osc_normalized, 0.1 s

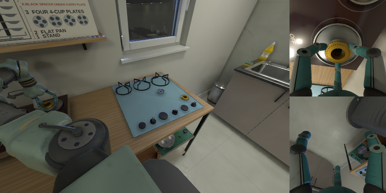R 346 -318 303, 0 0 -100, 0 100 0, 142, tips 0 -82 147, 71 41 147, -71 41 147. L -92 803 104, -1 3 -100, -55 83 3, 62, tips 0 40 146, 33 -19 146, -34 -19 146. Base. Head 50 40. Camera 76 67 558, 49 59 -65, 77 -64 0

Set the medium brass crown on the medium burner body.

[0.000, 0.000, 0.000, 0.000, 0.000, 0.000, -1.00, 0.000, 0.000, 0.000, 0.000, 0.000, 0.000, 0.000, 0.000, 0.000, 0.000, 0.000, 0.000, -0.007, -0.004, 0.001, 0.34, 0.000, 0.000, 0.000, 0.000, 0.000, 0.000, 0.000, 0.000, 0.000, 0.000, 0.000, 0.000, 0.000, 0.000]
